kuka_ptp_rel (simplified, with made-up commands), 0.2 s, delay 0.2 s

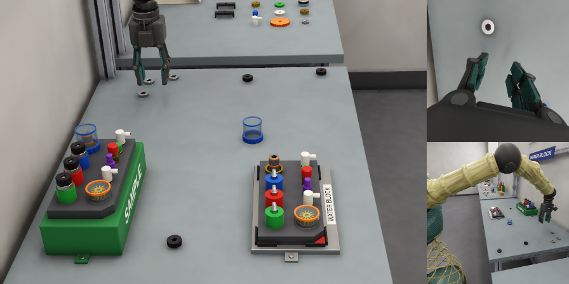R joints 125 42 21 71 -46 -62 -61, 851 -568 952, 0 1 -100, -89 45 1, 48. Torso joints 640. Camera 1275 919 1684, -31 -80 -52, -92 39 -5

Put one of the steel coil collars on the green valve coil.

PTP_REL {A1 -2.36, A2 0.59, A3 1.16, A4 -3.41, A5 0.16, A6 -0.72, A7 -2.37}
